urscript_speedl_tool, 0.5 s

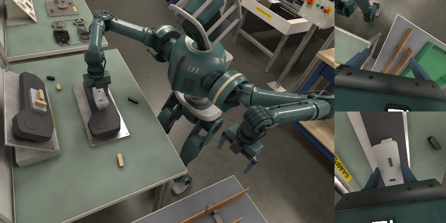R -239 765 775, -1 100 0, 90 1 44, 55. L 308 659 412, 0 100 0, 64 0 -77, 110. Base. Camera 881, 8 73 67, 99 -11 0

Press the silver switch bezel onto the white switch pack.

speedl(in_tool([0.025, 0.001, 0.028, 0.00, 0.00, 0.00]), a=5) # right
rq_move(151) # right
speedl(in_tool([0.000, 0.000, 0.000, 0.00, 0.00, 0.00]), a=5) # left
rq_move(0) # left
set_base([0.000, 0.000, 0.000])
